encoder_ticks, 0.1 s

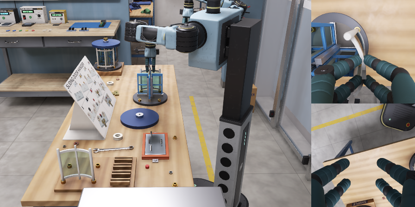R joints 100 92 -80 116 -81 106 100, 366 -410 321, 2 2 -100, -26 96 1, 40, tips 19 -28 131, 19 28 131, -19 28 131, -19 -29 131. L joints 90 -1 -102 77 -88 79 17, 438 -80 147, 1 2 -100, 49 -87 -1, 0, tips 19 7 130, 19 -8 130, -19 -9 130, -19 7 130. Torso joints 811. Base. Camera -458 1372 755, 46 -77 -44, -86 -51 -1
3186,3095,1134,3373,1125,3258,3191,40,19,-28,131,19,28,131,-19,28,131,-19,-29,131,3068,2037,884,2924,1045,2942,2240,0,19,7,130,19,-8,130,-19,-9,130,-19,7,130,811,0,0,2048

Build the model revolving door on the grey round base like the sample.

3186,3095,1134,3372,1125,3258,3191,40,19,-28,131,19,29,131,-19,29,131,-19,-29,131,3068,2036,884,2923,1046,2943,2240,0,19,8,130,19,-9,130,-19,-10,130,-19,7,130,811,0,0,2048
